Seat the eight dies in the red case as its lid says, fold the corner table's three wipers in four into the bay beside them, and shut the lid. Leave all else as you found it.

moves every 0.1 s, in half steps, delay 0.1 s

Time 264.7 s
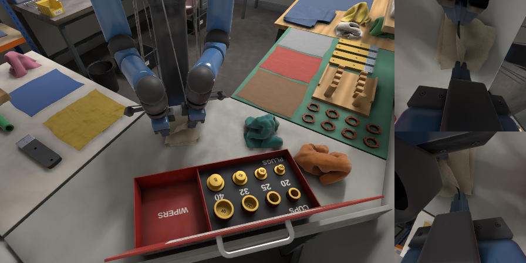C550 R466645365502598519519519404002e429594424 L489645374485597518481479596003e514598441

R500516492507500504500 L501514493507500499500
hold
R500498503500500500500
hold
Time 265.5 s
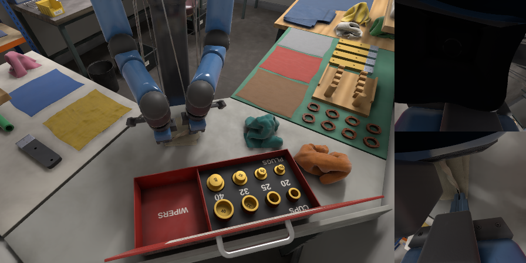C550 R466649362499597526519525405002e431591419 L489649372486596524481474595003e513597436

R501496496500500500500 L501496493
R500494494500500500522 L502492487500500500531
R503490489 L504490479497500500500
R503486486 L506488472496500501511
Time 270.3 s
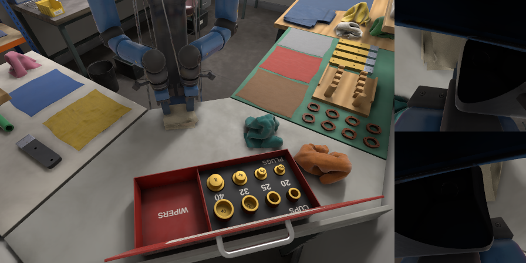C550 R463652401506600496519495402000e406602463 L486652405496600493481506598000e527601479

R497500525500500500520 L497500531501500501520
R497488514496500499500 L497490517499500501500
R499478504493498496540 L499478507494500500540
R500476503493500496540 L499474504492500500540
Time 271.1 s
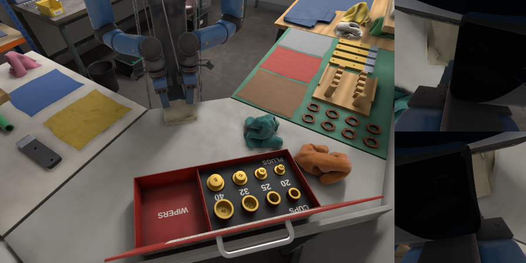C550 R462647408510599487519486403039e399600470 L485647412496599485481514597038e534598486

R498498513489500497500 L500498514489500497500
R498498513489500497500 L498498513490500498500
R497498514490500498500 L498498513490500498500
R500498514490500498500 L500498514490500498500
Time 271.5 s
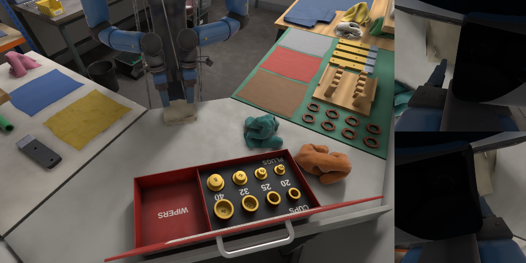C550 R462647411511597479519477404062e393599472 L485646415498597477481522596062e540597488

R500500514489500497500 L498500513490500498500
R500506511490500496500 L498506513490500498500
R500512511492500497500 L500512511490500498500
R499518507 L500518508
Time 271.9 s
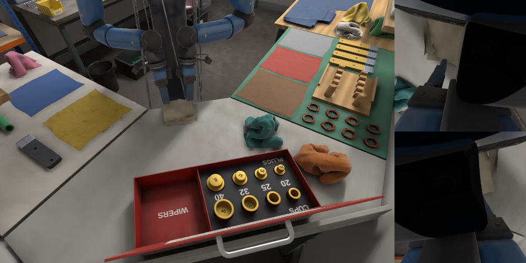C550 R461647414513595472518470407062e387597473 L485647418499595469481530594062e546595488

R499524504 L500524503
R500526500 L500526500
R500524500 L500522500
L500512500
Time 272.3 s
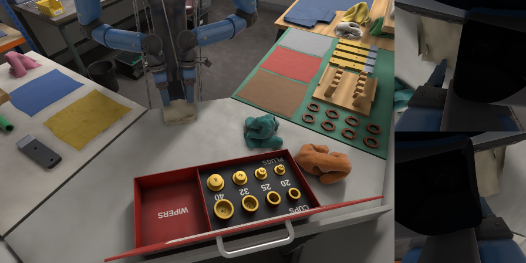C550 R461652415513594470518468407062e385596473 L485652419500594467481532593062e548594488

R500504500 L500504500499500499500
R500500500
hold
hold
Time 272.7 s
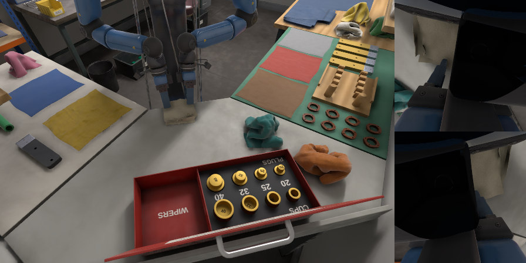C550 R461654415513594470518468407062e385596473 L485653419500594467481533593062e548594488

hold
R502500490 L502500490
R503500480500500500496 L502500479500500500495
R503500475 L503500475
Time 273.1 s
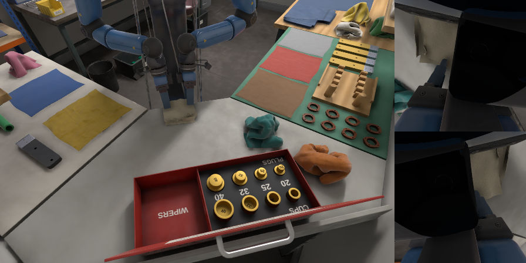C550 R462654413513594470518468407062e385596473 L485653418500594467481533593062e547594488

R503500477500500500488 L503498477500500500487
R503498486 L503498486
R501496493499500501488 L500498494500500500482
R499496496 L499496496
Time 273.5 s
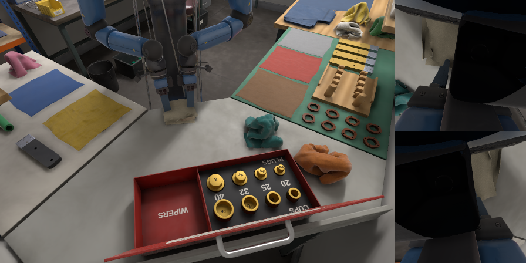C550 R462653409513594470518468407043e389598473 L486653414500594467482533593042e543595489

R497496497500500500490 L499494496500500500490
R499494501500500500490 L500494500500500500490
R499492504500500500490 L499494504500500500490
R499494507500500500490 L497494508500500500490
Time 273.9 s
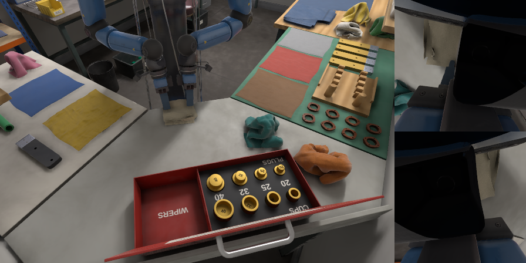C550 R462652409513594469518467407028e389598473 L486652413500594467481532593027e543596488

R498494510500500500490 L497494511500500500490
R497496511 L498496513500500500491
R497498511 L497498511500500500491
R499500507500500500491 L499498507500500500491
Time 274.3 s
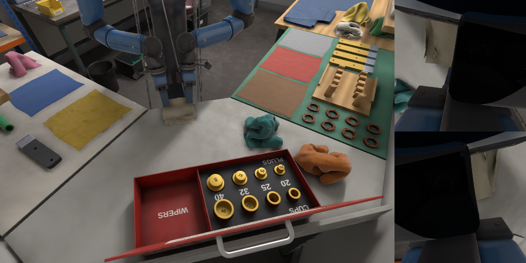C550 R461651411513594469518467407018e387597474 L485651416500594467481533593017e545595488

R500500503500500500491
R501500501500500500491 L500500500500500500495
L500500500500500500495
R500500500500500500492
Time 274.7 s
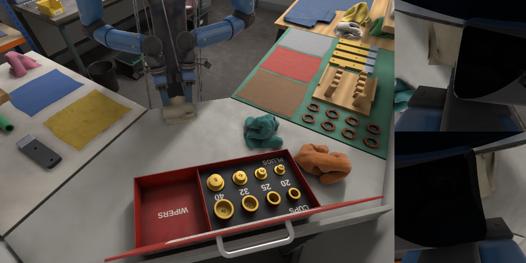C550 R461651412513594469518467407010e387597473 L485651416500594467481533593005e545595488

R499500499500500500495
hold
L500504500500500500490
hold
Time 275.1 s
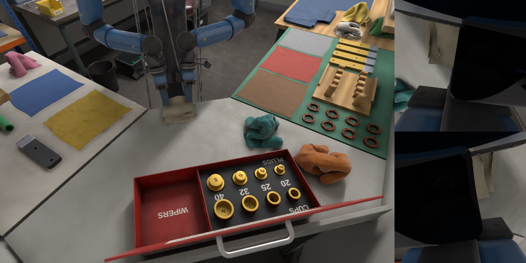C550 R461651412513594469518467407004e387597474 L485651416500594466481533593004e546595488

hold
R500488494497500500490 L503490494499500499500
R500474486493500499500 L503474486496500499500
R502462479492500497500 L503462477492500497500
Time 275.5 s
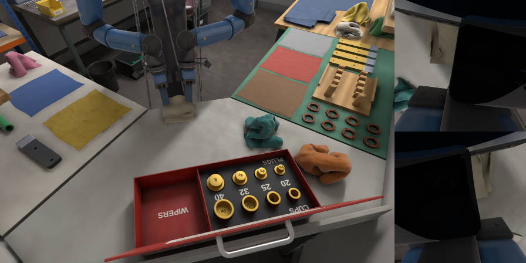C550 R462649411514594467518465408003e387597474 L485649415500594465481534592004e546595488

R502454473490500498500 L502454473489500497500
R502448467487500498500 L502450467486500497500
R502444459483500497500 L503446458483500497500
R503440446482500496500 L503440446482500496500
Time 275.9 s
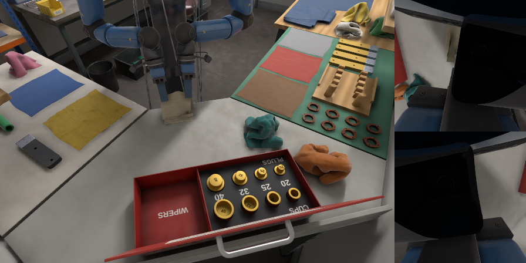C550 R462639404515590460518457411003e388597474 L485639409502590457482543589004e544596487

R504436438482500496500 L502434439482500496500
R501434435480500497500 L501432435482500496500
R501432435480500497500 L501434435479500496500
R499436431480500497500 L501440429482500496500
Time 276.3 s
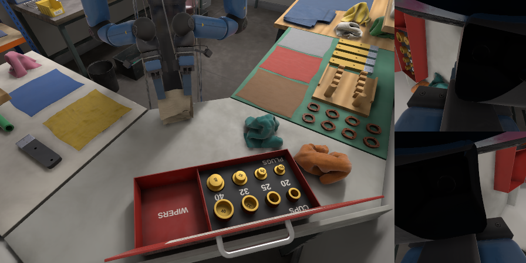C550 R462625391518583448517445418003e393599473 L486624395504584445484555582004e537598484

R500444422483500497500 L500444422483500497500
R500450414486502497500 L498450415486500497500
R498456407487502498500 L497456408486500497500
R497460405489500497500 L498460404489500497500
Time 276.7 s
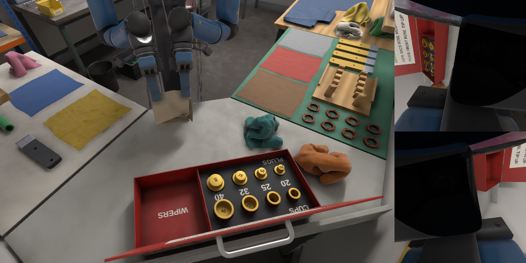C550 R462613373519576438515436425003e403601467 L485612378506577436485564575004e527601475

R497462405489500497500 L498460404489500497500
R497460405487500498500 L497460405489500497500
R497460405487500498500 L497462405487500498500
R498464404489500497500 L497464405487500498500
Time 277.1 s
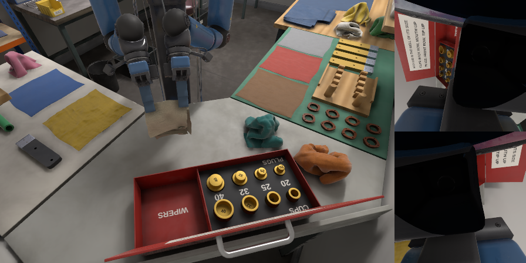C550 R461604352521571432514429431003e414602454 L484604356507571430487570570004e516602460

R500470402492500497500 L498470404490500498500
R503482402493500499500 L501484401493500499500
R503494402493500499500 L503496400
R504500401 L504502401494500500500
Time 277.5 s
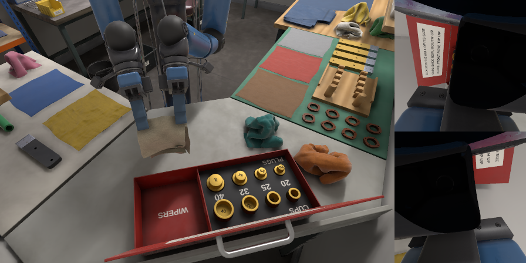C550 R461599330522566428513425435003e420599438 L484599334508567426487574566004e509599444

R504504404496502499500 L503504405
R505512417 L504512418496500499500
R505520434497500500500 L505520434
R508528448 L506530449
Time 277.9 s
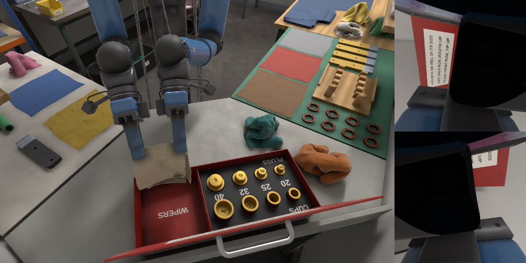C550 R462601310522565427512424436003e424595424 L485601314508565424488576564004e506593429

R509534458 L508534456
R510538462 L509538461
R510538462 L508540462
R509540463 L508542462
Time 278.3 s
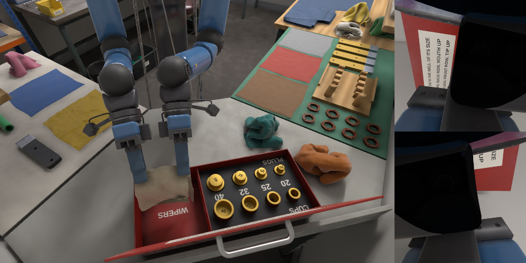C550 R463608300522564427513423437003e426591417 L487608304508564424488576563004e506590423

R509540463 L508540462
R509534469 L506536469
R506526477 L504528479
R504514490 L503516492
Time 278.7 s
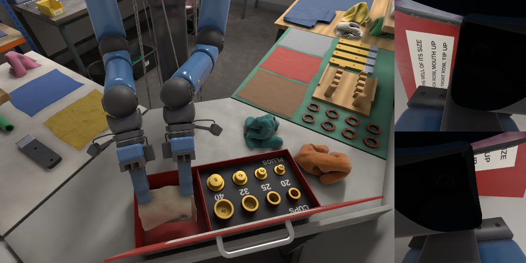C550 R465616291522564426512423437003e427588411 L488616296508565424488576563004e505587417

hold
hold
hold
hold
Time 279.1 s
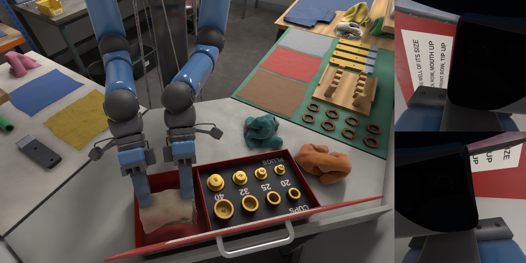C550 R465617291522564426512423437003e427587409 L489617295508564424488576563004e505586416

hold
R500500500
hold
hold
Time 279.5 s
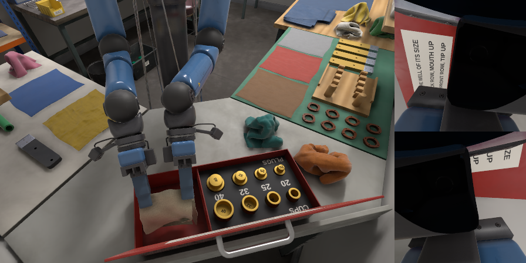C550 R465617291522564427513423437003e427587409 L489617295508565424488576563004e505586416

hold
hold
hold
R502502490 L503502489
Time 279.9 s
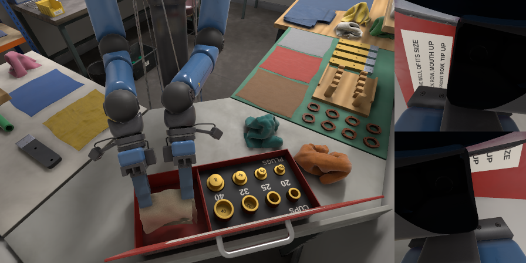C550 R465617291522564427512423437003e427587409 L489617295508565424488576563004e505586416

R504504479 L504504479
R506506472 L506506472
R506508469 L506508469
R506506469 L506506469
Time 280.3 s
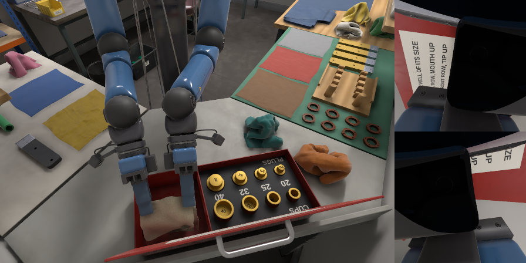C550 R466618286522564427513423437003e428584406 L490618290508564424488576563004e505584413

R506506472 L506508472
R503512480 L504512482
R501518493 L501516493
R497516508 L499514507
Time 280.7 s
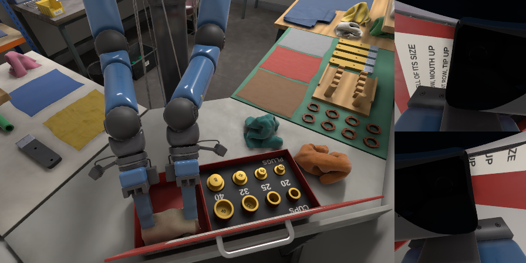C550 R467621280522564427513424437003e430579400 L491621285508565424488576564004e505580407

R496510521 L497512520
R494508528 L494508528
R494508531500500500500 L494508531
R494506531503500500500 L494506531501500501500
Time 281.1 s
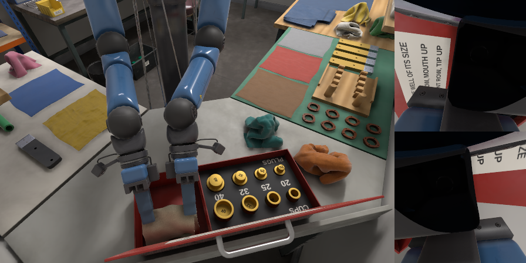C550 R466624285522564427512423437003e429582403 L490624289508564424488576563004e505582410

R494508531504500501500 L494508531504500501500
R494510531507500501500 L493510532507500501500
R494510531508500503500 L494510531508500500500
R494510531510500502500 L494510531510500502500
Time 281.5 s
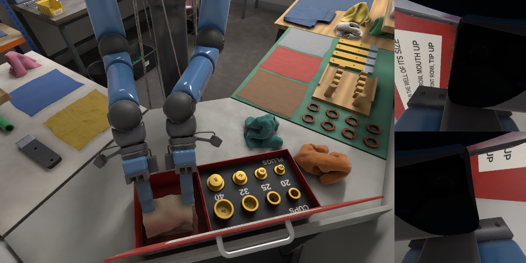C550 R465626292521568429513427433003e428586409 L488626296507568427487574566004e506586416

R494510528510500502500 L494510528510500502500
R494510525510500502500 L494512525510500502500
R496510521508500503500 L496510521508500503500
R498506513 L498504513
